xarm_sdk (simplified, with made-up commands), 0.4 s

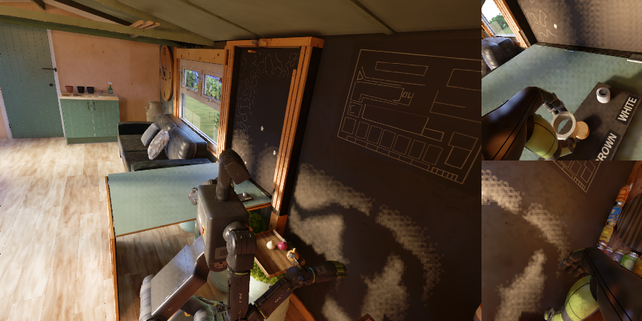R 487 -281 931, 77 7 -63, 63 -19 75, 70, tips 15 4 124, 21 89 125, 4 90 125, -12 90 122, -28 92 108. L 330 720 811, 29 -3 -96, -29 -96 -6, 39, tips 15 -19 124, 23 -73 125, 6 -73 125, -10 -43 56, -22 -42 51. Base. Camera -279 -902 1761, 35 86 -37, 94 -33 11
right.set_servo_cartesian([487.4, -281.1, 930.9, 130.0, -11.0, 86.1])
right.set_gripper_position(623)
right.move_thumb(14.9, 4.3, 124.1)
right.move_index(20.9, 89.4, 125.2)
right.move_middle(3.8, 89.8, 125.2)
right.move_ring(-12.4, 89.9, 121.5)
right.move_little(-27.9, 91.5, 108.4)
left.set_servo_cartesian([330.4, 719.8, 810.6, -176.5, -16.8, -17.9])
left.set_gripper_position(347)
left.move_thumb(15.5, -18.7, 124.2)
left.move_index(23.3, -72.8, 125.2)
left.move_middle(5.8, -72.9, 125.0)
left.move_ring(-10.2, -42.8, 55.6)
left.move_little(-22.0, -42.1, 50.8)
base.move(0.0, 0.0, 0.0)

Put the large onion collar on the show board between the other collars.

right.set_servo_cartesian([487.7, -281.0, 930.7, 130.1, -11.1, 86.1])
right.set_gripper_position(618)
right.move_thumb(14.8, 3.7, 124.2)
right.move_index(20.9, 89.6, 125.2)
right.move_middle(3.8, 89.2, 125.9)
right.move_ring(-12.4, 89.7, 121.5)
right.move_little(-27.9, 91.3, 108.8)
left.set_servo_cartesian([354.9, 712.9, 786.2, -176.6, -16.8, -18.4])
left.set_gripper_position(215)
left.move_thumb(16.3, -32.9, 121.7)
left.move_index(22.5, -65.4, 123.7)
left.move_middle(6.4, -65.8, 123.2)
left.move_ring(-10.3, -43.0, 55.3)
left.move_little(-21.4, -41.7, 51.7)
base.move(0.1, 0.0, 0.0)
